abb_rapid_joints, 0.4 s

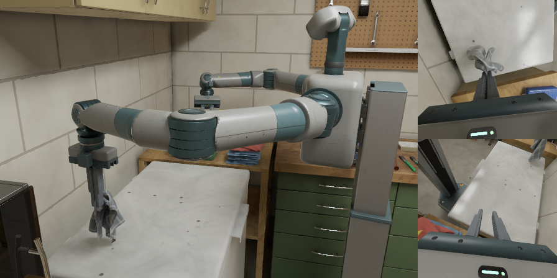R joints 89 47 -91 80 -52 84 -87, 620 -226 211, -27 57 -78, 89 46 2, 28. L joints 98 65 -98 81 -87 90 -70, 614 558 191, 0 1 -100, -100 -7 0, 3. Torso joints 764. Base. Camera -34 1243 665, 38 -87 -30, -91 -40 1
T_ROB_R: MoveAbsJ [89.1,47.1,-90.8,80.4,-51.5,83.9,-87.0], vmax, fine, tool0;
T_ROB_R: g_MoveTo 28.0;
T_ROB_L: MoveAbsJ [98.1,65.4,-98.4,81.4,-87.0,89.5,-70.0], vmax, fine, tool0;
T_ROB_L: g_MoveTo 2.6;
Set_torso [764.2];
Set_base [0.0,0.0,0.0];

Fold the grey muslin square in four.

T_ROB_R: MoveAbsJ [86.4,52.4,-89.1,88.8,-47.8,75.1,-79.2], vmax, fine, tool0;
T_ROB_L: MoveAbsJ [101.4,66.5,-96.4,89.8,-85.5,93.9,-63.1], vmax, fine, tool0;
T_ROB_L: g_MoveTo 0.0;
Set_base [0.1,-0.1,0.0];
